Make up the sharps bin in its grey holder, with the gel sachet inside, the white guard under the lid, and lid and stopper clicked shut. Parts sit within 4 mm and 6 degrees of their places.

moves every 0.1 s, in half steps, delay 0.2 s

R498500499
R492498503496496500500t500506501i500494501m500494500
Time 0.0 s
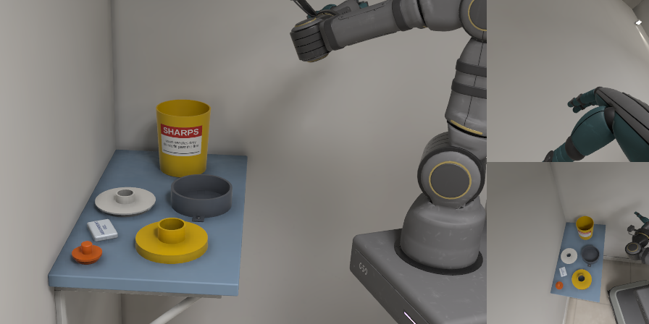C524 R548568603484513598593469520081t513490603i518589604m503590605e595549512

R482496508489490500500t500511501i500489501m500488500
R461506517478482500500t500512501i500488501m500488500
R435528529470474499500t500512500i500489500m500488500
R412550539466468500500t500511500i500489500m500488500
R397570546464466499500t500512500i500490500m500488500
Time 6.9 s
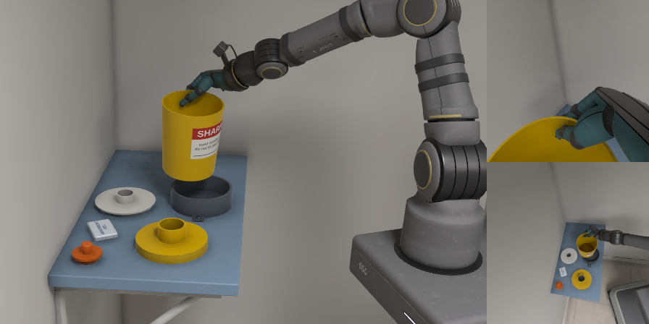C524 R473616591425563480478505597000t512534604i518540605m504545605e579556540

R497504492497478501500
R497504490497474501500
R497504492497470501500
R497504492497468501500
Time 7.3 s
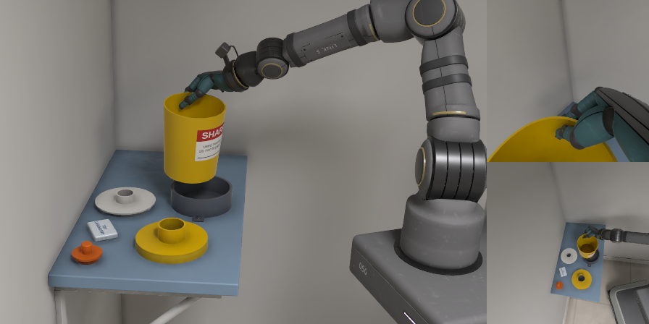C524 R473617589428563471467505594000t512534604i518540605m504545605e585561549

R497506492497466501500
R497508492497466501500
R495510490498464499500
R495510492498462499500
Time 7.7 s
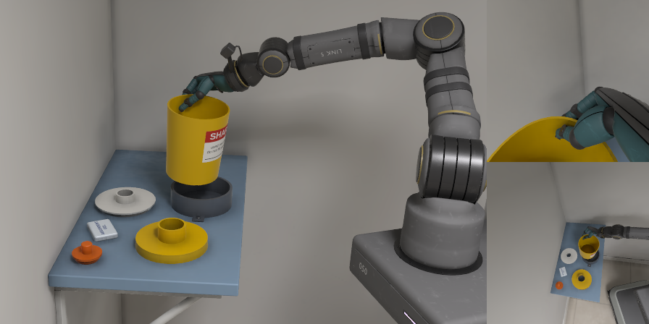C524 R473618588432562460454506589000t512534604i518540605m504545605e592574563

R494512493498460499500
R496514494497462501500
R497514497497466501500
R497512497499472502500
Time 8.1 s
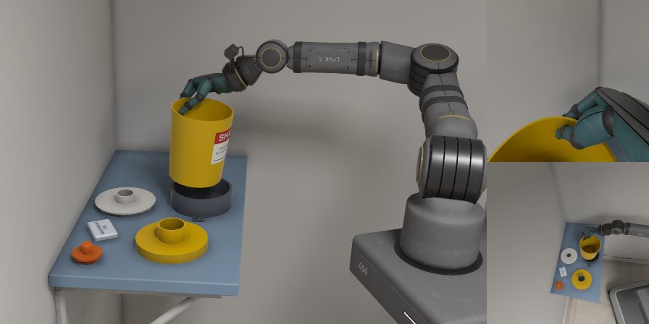C524 R472619586443562446435507576000t512534604i518540605m504545605e594590572

R497508497500482500500
R497504497500490500500t513544463m502479485
hold
hold
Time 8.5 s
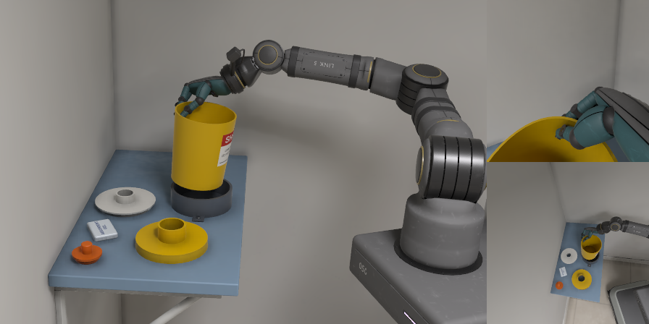C524 R472621586451561438425507566000t512534604i518540605m503545605e591601576

hold
hold
hold
hold
R499498497
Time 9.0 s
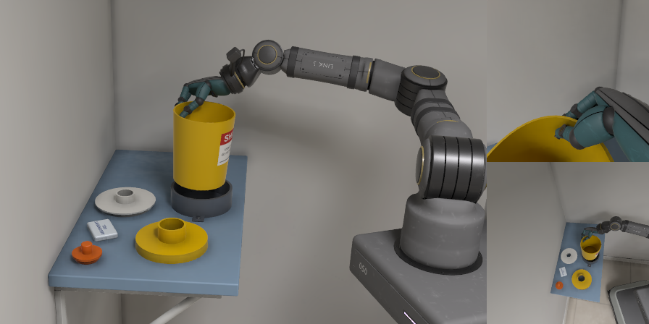C524 R472621586452561437424507565000t513533604i518541605m503544605e590602576

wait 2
R497512501498500495500
R496524500497500490500
R495536502495500490500
R496540500497500492500
R497540501
R498538499
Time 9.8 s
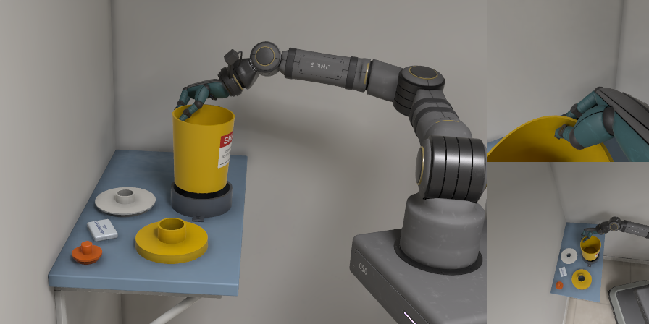C524 R472624586454562436425511565000t513533604i518541605m503544605e589602576

R499534497e502506501
R499530497
R501526498
R500522500
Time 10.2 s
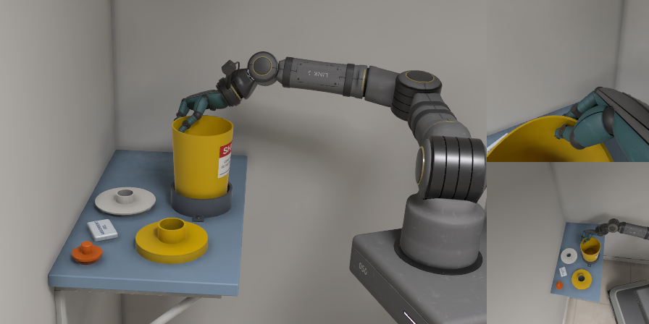C524 R472630586455562436425512565000t513533604i518541605m503544605e589604576

R500518500
R500514500
hold
hold
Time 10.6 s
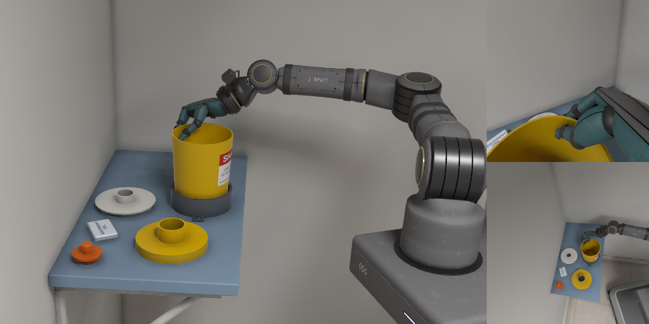C524 R472634586455562436425512565000t513533604i518541605m503544605e589605577

hold
Rt507527486i497481490m501489494
R498498499t499500500i500499500m500499500
R498490499t500499500i500501500m500501500
